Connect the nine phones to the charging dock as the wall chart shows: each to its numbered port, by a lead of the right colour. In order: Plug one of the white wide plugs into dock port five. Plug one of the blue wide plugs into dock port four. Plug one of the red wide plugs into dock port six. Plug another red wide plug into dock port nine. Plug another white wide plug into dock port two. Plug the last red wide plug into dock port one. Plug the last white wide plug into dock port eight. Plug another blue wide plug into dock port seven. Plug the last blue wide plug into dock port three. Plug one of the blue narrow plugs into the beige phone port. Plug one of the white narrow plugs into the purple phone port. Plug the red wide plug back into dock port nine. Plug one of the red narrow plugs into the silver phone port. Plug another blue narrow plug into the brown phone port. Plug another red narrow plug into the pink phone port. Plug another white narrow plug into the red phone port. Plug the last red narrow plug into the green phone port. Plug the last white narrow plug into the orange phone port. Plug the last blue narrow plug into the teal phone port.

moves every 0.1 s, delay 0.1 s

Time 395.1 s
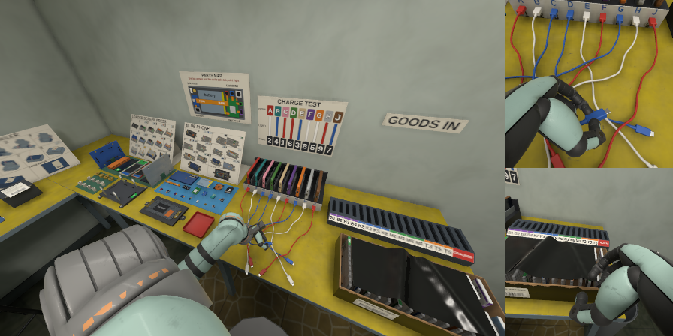C538 R618613248460582541571500570013t514521591i514558592m506537562e597592144 L508651333563570467509451413003t516472591i515452592m506462553e429626275 E543535

L462494510487487497500t501484491i503515490
L463494512488487497500t500489494i502511493
L465493514488487496500t500492496i501508495
L471491520488488495500i500508495
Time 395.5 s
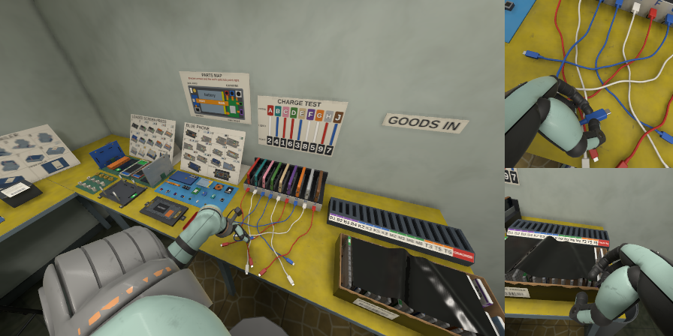C538 R618613248460582541571500570013t514521591i514558592m506537562e597592144 L494649337572561468520437425002t515472590i517452592m506462553e423622275 E543535

L480488526489488494500
L495487529489487494500
L508487530489487494500t502491496i502509495e506499530
L517487529490487493500t502489495i502511494e513502529
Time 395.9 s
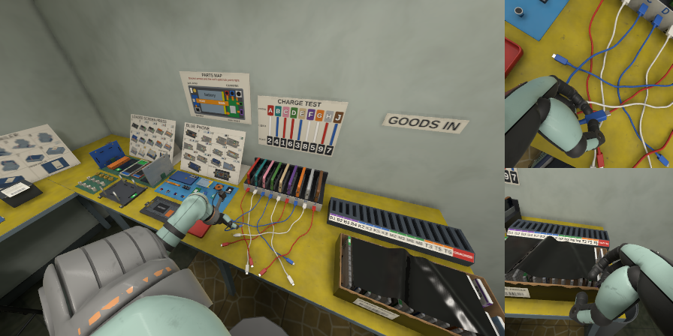C538 R618613248460582541571500570013t514521591i514558592m506537562e597592144 L486644347583549473527423442003t515472590i515452592m506462553e418618283 E543535

L523487526491487492500t502488493i503512492e516503527
L525489524491487492500t502486492i503514491e518504524
L525490524491487492500t502484491i504515490e520505521
L525492524492487491500t502482490i504516489e523506517
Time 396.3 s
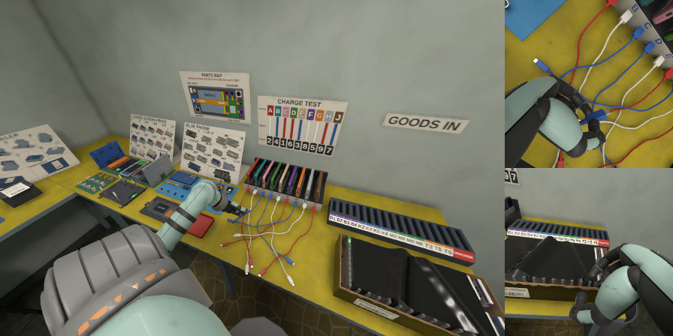C538 R618613248460582541571500570013t514521591i514558592m506537562e597592144 L496639359592535483527412461003t516472590i515452592m506462553e424619295 E543535

L527496522492487490500e525508513
L529499520492487490500e528509509
L530502519493487490500
L531506517494487489500
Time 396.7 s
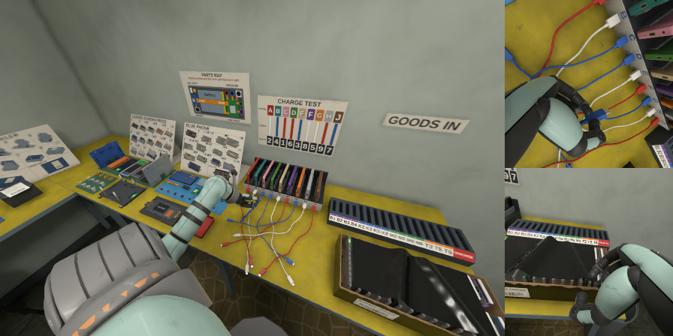C538 R618613248460582541571500570013t514521591i514558592m506537562e597592144 L508637370598520498519404478003t516472591i515452592m506462553e435622301 E543535

L531509516494486489500
L529510518495486489500
L527511520496487488500
L522510521497489490500
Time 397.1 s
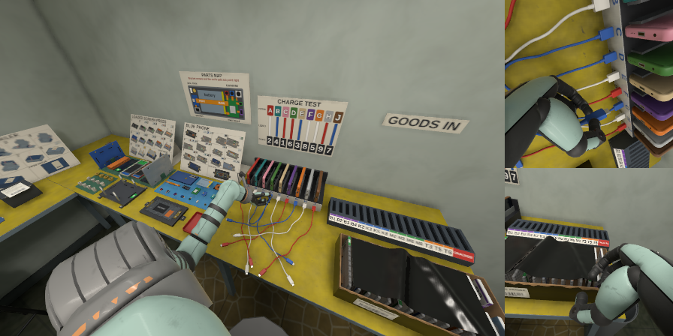C538 R618613248460582541571500570013t514521591i514558592m506537562e597592144 L522640379599504517506401490003t516472591i515452592m506462553e449626302 E543535

L516509521498491493500e527501505
L510506518499495496500
L505503513500498499500
L501501507t501484491i504515490
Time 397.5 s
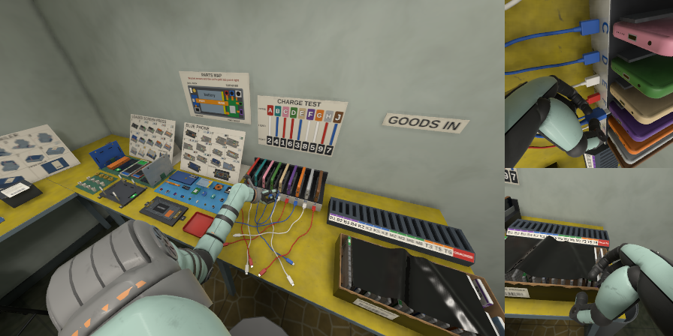C538 R618613248460582541571500570013t514521591i514558592m506537562e597592144 L530644388596494528495400494003t516472591i515452592m506462553e460626304 E543535

L499500502t500489494i502511493
Lt500492496i502508495
hold
hold
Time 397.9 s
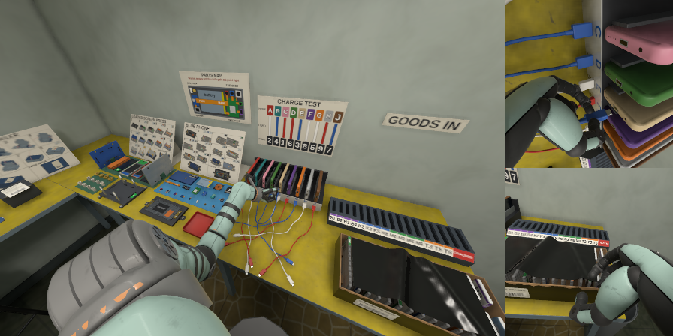C538 R618613248460582541571500570013t514521591i514558592m506537562e597592144 L530644390596494529495400493002t515472590i518452592m506462553e461626306 E543535

hold
hold
hold
hold
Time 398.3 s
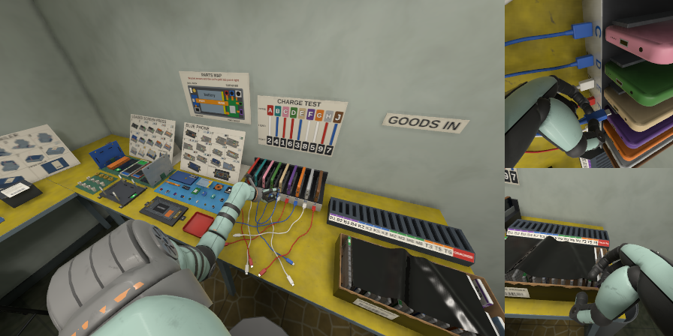C538 R618613248460582541571500570013t514521591i514558592m506537562e597592144 L530644390596494529496400493003t515472590i516452592m506462553e461626306 E543535

L502499503500500499500
L504499505500500498500
L502499504
hold
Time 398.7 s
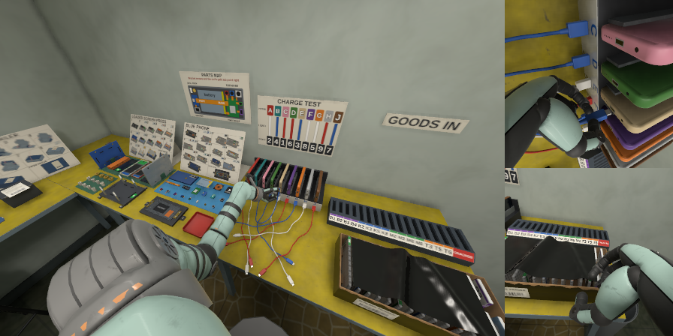C538 R618613248460582541571500570013t514521591i514558592m506537562e597592144 L532645392595492529494400493003t515472590i516452592m506462553e463625307 E543535

L500499501
L501498502
L501498502
L502499500
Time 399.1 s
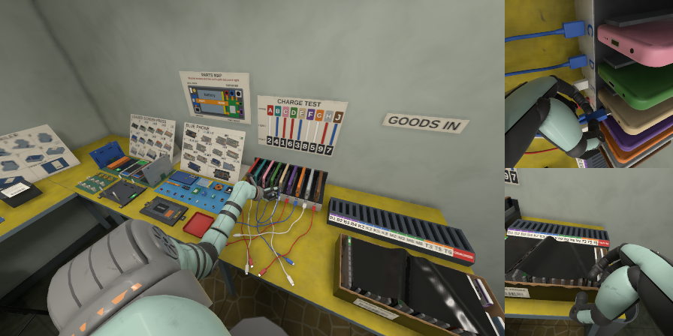C538 R618613248460582541571500570013t514521591i514558592m506537562e597592144 L532645393595492529494400493003t515472590i516452592m506462553e463625308 E543535

L501500500
L500501500t502492496
L499501500499501500500
L499501500498502501500
